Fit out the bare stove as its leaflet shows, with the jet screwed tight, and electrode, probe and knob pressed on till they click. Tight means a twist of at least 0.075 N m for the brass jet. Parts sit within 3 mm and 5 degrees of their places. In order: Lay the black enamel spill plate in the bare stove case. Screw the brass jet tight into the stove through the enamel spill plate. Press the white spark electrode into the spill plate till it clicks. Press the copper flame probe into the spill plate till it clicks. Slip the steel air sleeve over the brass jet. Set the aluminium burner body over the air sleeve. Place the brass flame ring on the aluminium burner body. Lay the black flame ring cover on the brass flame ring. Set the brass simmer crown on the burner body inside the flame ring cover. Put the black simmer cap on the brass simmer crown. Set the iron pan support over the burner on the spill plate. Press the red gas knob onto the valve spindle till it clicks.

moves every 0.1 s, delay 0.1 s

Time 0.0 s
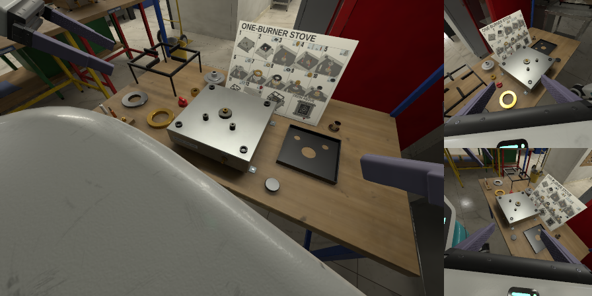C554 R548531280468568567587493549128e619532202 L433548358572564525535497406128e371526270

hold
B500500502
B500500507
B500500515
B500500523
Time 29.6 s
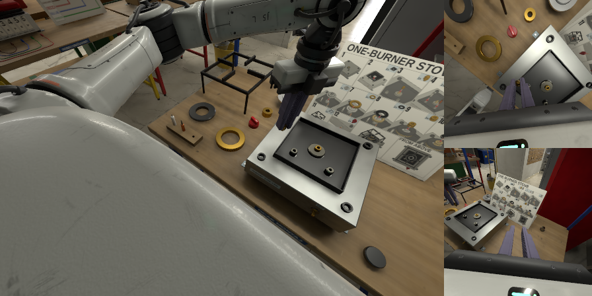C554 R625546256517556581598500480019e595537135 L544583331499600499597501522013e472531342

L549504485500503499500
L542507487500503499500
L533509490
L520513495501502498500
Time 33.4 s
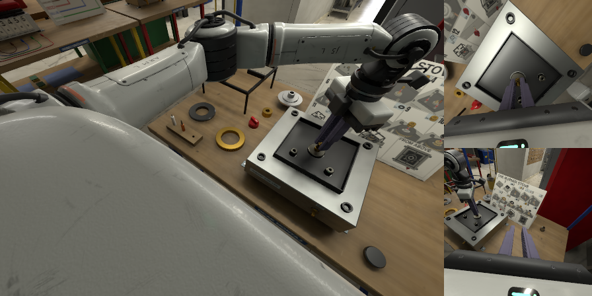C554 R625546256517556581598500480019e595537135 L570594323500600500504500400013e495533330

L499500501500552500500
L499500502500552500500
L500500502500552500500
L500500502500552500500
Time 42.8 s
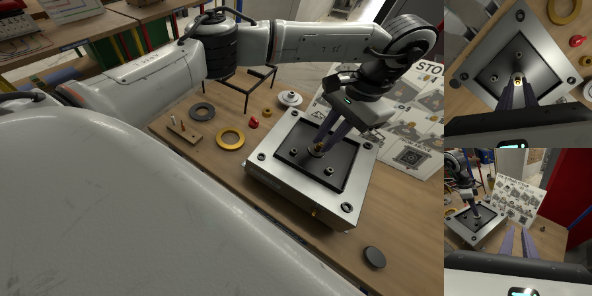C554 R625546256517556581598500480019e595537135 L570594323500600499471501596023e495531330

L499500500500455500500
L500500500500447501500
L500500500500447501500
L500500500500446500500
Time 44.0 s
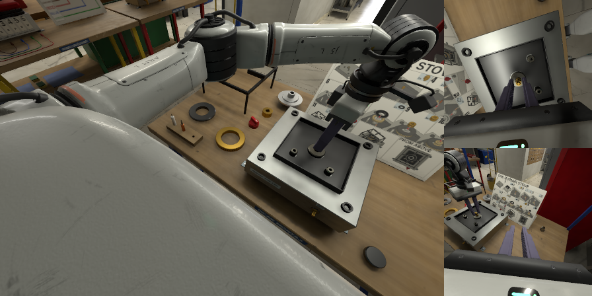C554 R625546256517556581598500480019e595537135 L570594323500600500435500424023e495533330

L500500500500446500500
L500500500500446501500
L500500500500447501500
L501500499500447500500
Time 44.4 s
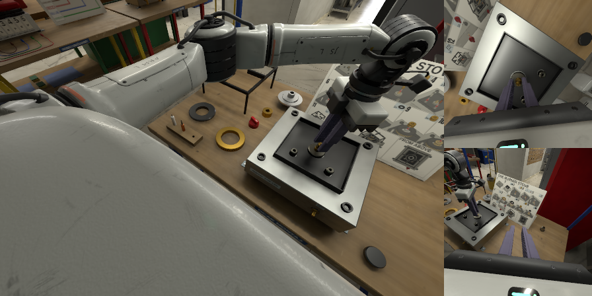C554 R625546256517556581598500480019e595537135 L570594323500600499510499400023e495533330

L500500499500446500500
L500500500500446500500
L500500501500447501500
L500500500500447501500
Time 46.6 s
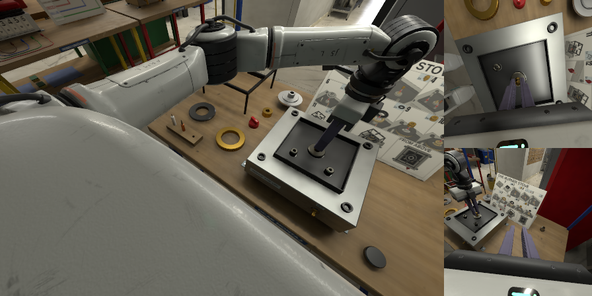C554 R625546256517556581598500480019e595537135 L570595323499600499568501573013e496534330

L501500501500554499500
L501500501500554499500
L501500501500554499500
L501500501500554499500
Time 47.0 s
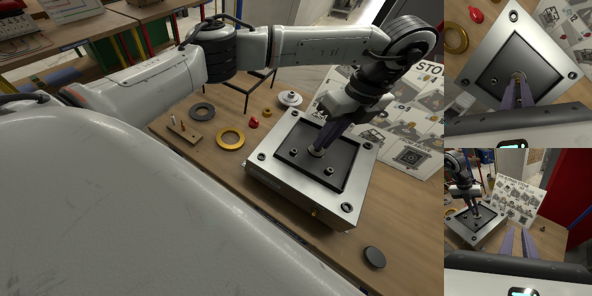C554 R625546256517556581598500480019e595537135 L570595323499600499600501509013e495534330

L501500501500554499500
L501500501500554499500
L502500501499554499500
L502500501499554499500
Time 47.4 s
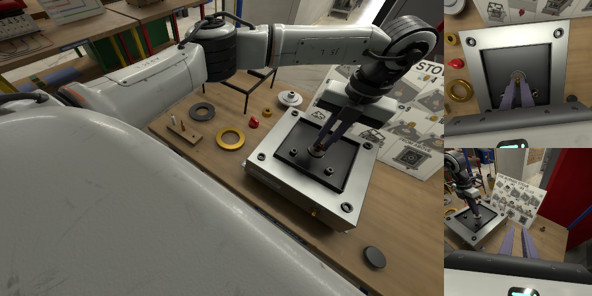C554 R625546256517556581598500480019e595537135 L570595323499600500575500434013e495533330

L502500501500554499500
L502500501500554499500
L502500501500555499500
L502500501500555499500
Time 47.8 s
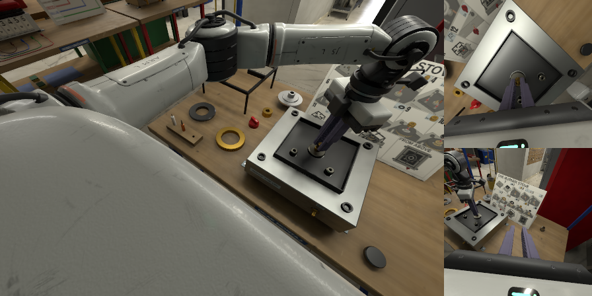C554 R625546256517556581598500480019e595537135 L570595323499600499505500400013e496532330

L502500501499554499500
L502500501499554499500
L502500501499554499500
L502500501499554499500
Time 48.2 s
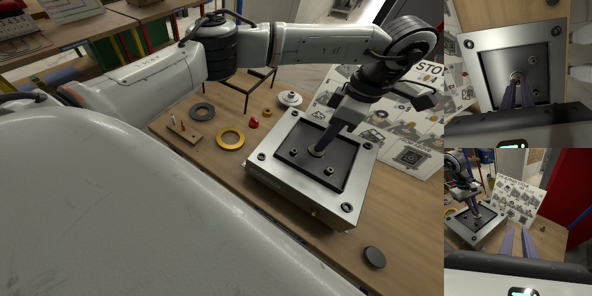C554 R625546256517556581598500480019e595537135 L570595323499600500430499428013e496532330

L502500501499554499500
L502500501500554499500
L501500501500554499500
L501500501500554499500
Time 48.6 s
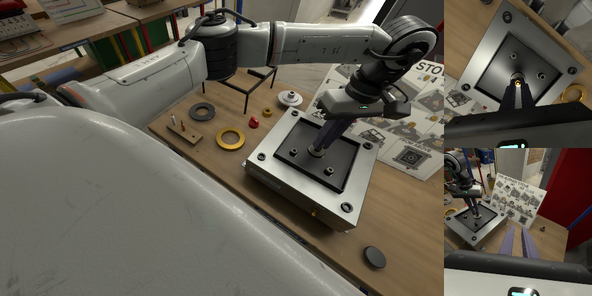C554 R625546256517556581598500480019e595537135 L570595323499600500400499500013e496532330

L501500501500554499500
L501500501499555499500
L501500501499555499500
L501500501500550499510
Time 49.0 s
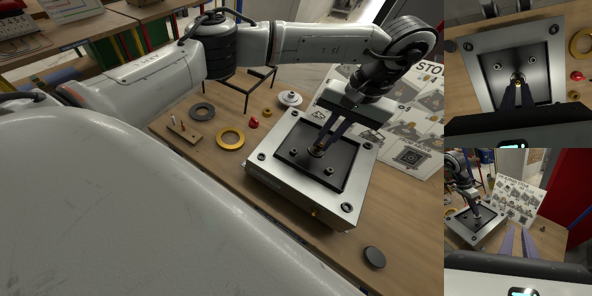C554 R625546256517556581598500480019e595537135 L570595323499600499432500573013e495531330

L501500501500531499500
L501500501500512499500
hold
L500500500
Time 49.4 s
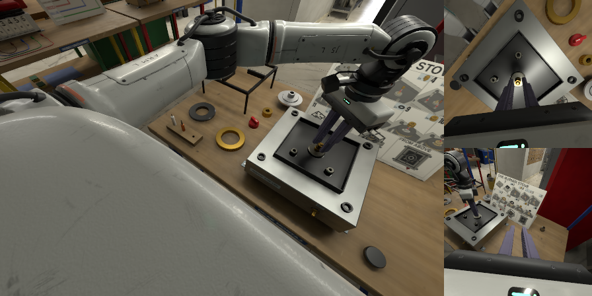C554 R625546256517556581598500480019e595537135 L570595323500600499474501596023e495531330

hold
hold
L500500500500477501500
L500500500500455501500
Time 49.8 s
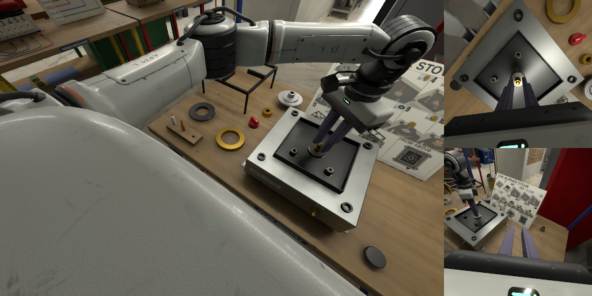C554 R625546256517556581598500480019e595537135 L570595323500600499470501595023e495531330

L500500500500447500500
L500500500500447500500
L500500500500446501500
L500500500500446501500
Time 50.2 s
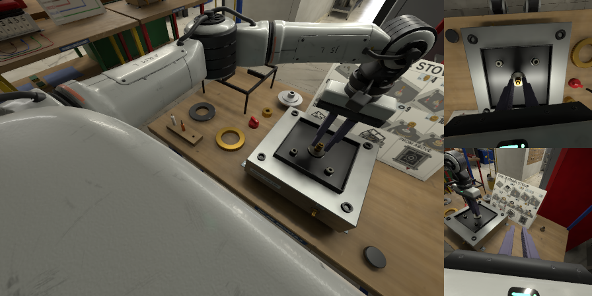C554 R625546256517556581598500480019e595537135 L570595323500600499411500546023e495531330

L500500500500447500500
L500500500500447500500
L500500500500446500500
L500500500500446501500
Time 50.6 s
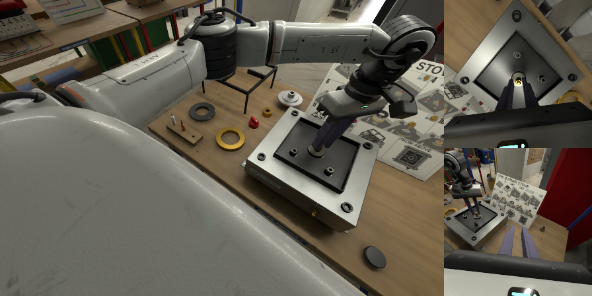C554 R625546256517556581598500480019e595537135 L570595323500600499405500468023e495532330

Re500501500 L500500500500447501500e500504500
L500500499500447500500
L500500500501446500500
L500500501501446500500
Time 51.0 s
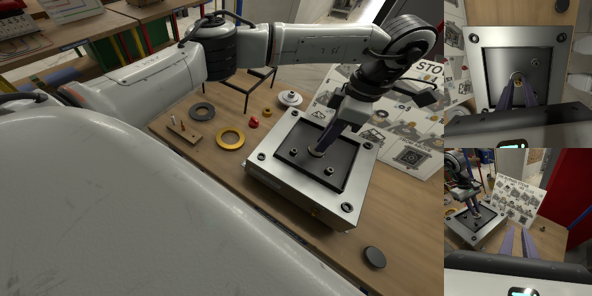C554 R625546256517556581598500480019e595538135 L570595323500600499458499409023e495532330

L500500500500447500500
L500500500500447500500
L500500500500446501500
L500500500500446501500
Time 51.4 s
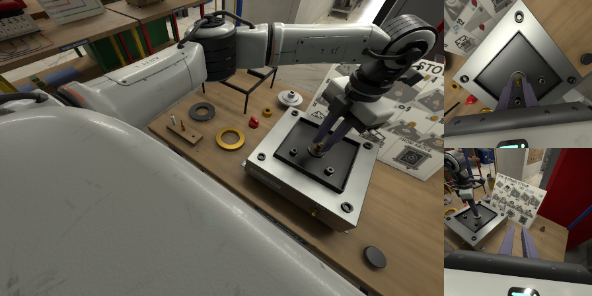C554 R625546256517556581598500480019e595538135 L570594323500600500536500407023e495533330

L500500499500447500500
L500500500500447500500
L500500500500446500500
L500500500500446501500
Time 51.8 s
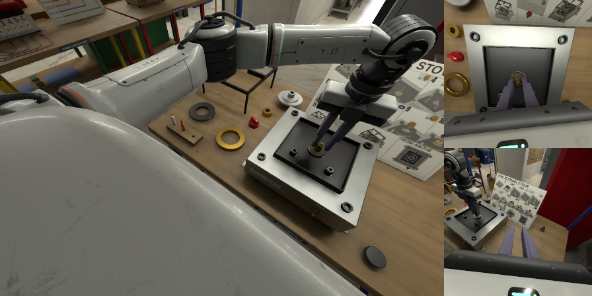C554 R625546256517556581598500480019e595538135 L570594323500600499592500462023e495533330

L500500500500447501500
L500500500500447500500
L500500500501446500500
L500500500500450501500
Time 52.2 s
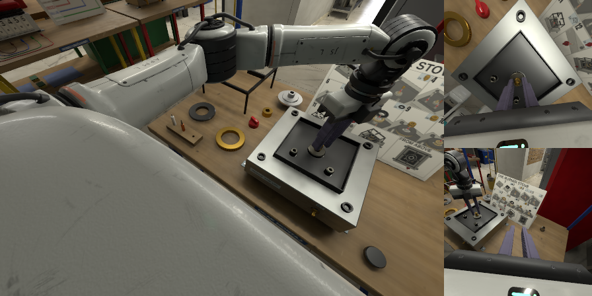C554 R625546256517556581598500480019e595537135 L570595323500600499592500540023e495533330

L500500500500469501500
L500500500500489500500
hold
L500500500500500500477
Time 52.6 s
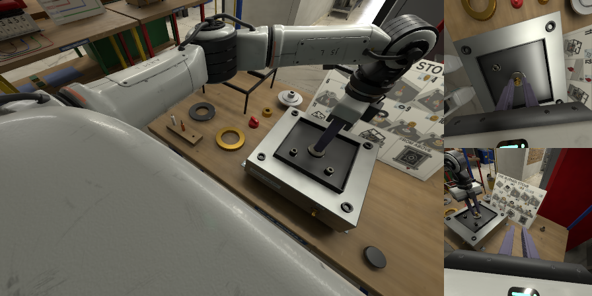C554 R625546256517556581598500480019e595538135 L570594323500600499570500571023e495534330

hold
hold
hold
hold
hold
